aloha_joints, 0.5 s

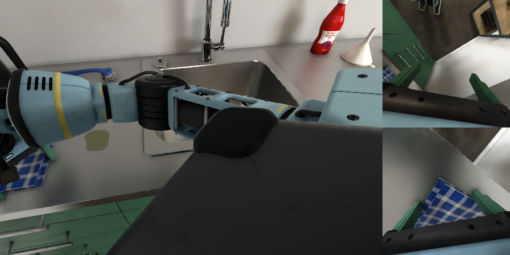R joints 96 12 -70 74 61 -94 54, 600 -54 184, 18 1 -98, -4 100 0, 110. L joints 4 129 36 106 128 -90 35, 416 345 441, 0 0 -100, 0 100 0, 110. Torso joints 437. Camera 142 -66 609, 39 -56 -73, -82 -57 0
[0.063, 2.243, 0.633, 1.855, 2.227, -1.565, 0.611, 1.00, 1.674, 0.212, -1.219, 1.289, 1.058, -1.647, 0.936, 1.00, 0.437]

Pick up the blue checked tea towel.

[0.062, 2.244, 0.633, 1.854, 2.227, -1.565, 0.610, 1.00, 1.670, 0.211, -1.221, 1.287, 1.053, -1.643, 0.945, 0.91, 0.437]
